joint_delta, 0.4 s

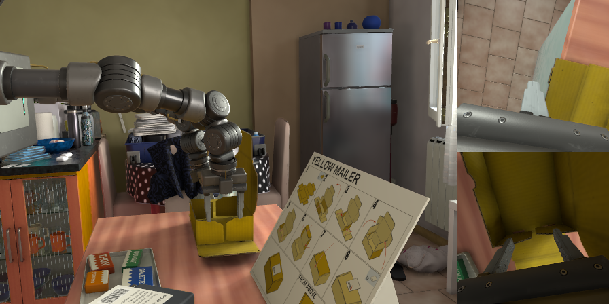R joints 91 1 -125 40 -58 34 44, 677 -120 80, -1 17 -98, 100 8 1, 71. L joints 83 25 -107 67 -61 -9 136, 661 276 24, 24 4 -97, 7 -100 -3, 0. Torso joints 791. Base. Camera 600 -1280 420, 8 99 -15, 100 -9 -4

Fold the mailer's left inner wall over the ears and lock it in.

R490492489483503510498501 L501499501499498501500501 B500500500
